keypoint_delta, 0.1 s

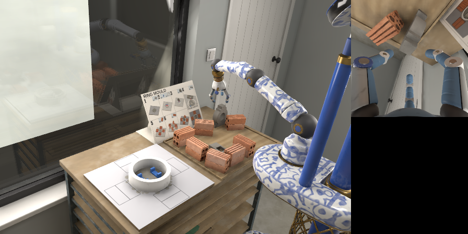R 348 791 1821, 25 94 24, -69 0 73, 77, tips 0 -47 147, 40 23 147, -40 23 147. Base. Camera 984, 3 46 89, 100 -7 0

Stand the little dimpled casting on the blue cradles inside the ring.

R500504498504501497498501503t500500500i501499500m500500500 B500500500
